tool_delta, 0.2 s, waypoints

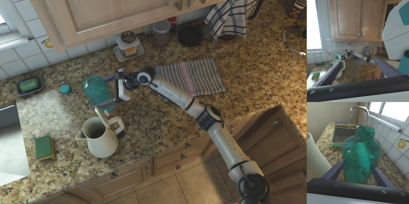R -238 1007 524, -84 55 -6, -8 -2 100, 98. L 3 718 -94, 10 10 99, 98 -19 -8, 128. Camera 1149, 1 90 44, 100 -1 0

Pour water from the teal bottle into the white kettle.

R507494450497494500494 L500501500
